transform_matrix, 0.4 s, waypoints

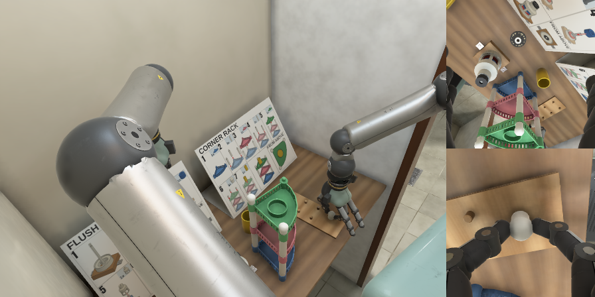R 458 -272 42, 0 0 -100, -99 -10 0, 17, tips 0 -18 144, 23 95 135, 0 17 146, -23 93 137. L 633 203 376, -1 0 -100, 85 -52 -1, 126, tips 0 76 145, 23 -74 147, 0 -74 147, -23 -74 147. Base. Camera 80 309 916, 68 -36 -64, -55 -83 -12
right matrix: 0.101 -0.995 -0.001 0.458 -0.995 -0.101 0.001 -0.272 -0.001 0.001 -1.000 0.042; gripper: 0.017; thumb: 0.000 -0.018 0.144; index: 0.023 0.095 0.135; middle: 0.000 0.017 0.146; ring: -0.023 0.093 0.137
left matrix: 0.524 0.852 -0.010 0.633 0.852 -0.524 0.001 0.203 -0.004 -0.009 -1.000 0.376; gripper: 0.126; thumb: 0.000 0.076 0.145; index: 0.023 -0.074 0.147; middle: 0.000 -0.074 0.147; ring: -0.023 -0.074 0.147
base: 0.000 0.000 0.000

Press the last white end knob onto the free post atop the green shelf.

right matrix: 0.109 -0.994 0.001 0.468 -0.994 -0.109 0.004 -0.252 -0.004 -0.001 -1.000 0.117; gripper: 0.002; thumb: 0.000 0.002 0.136; index: 0.023 0.084 0.142; middle: 0.000 -0.015 0.130; ring: -0.023 0.082 0.143
left matrix: 0.524 0.852 -0.010 0.633 0.852 -0.524 0.000 0.203 -0.005 -0.009 -1.000 0.376
